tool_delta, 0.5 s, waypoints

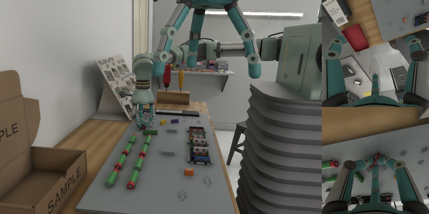R -66 344 953, 0 100 0, 73 0 69, 13, tips 0 -14 147, 12 7 147, -13 8 147. L 66 42 399, 0 100 0, -7 0 100, 142, tips 0 82 147, 71 -41 147, -71 -41 147. Base. Camera 376, 1 27 96, 100 -3 0

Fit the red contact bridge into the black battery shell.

R500501481500501500487t500513494i485491492m515491493 L500500500 B500500500
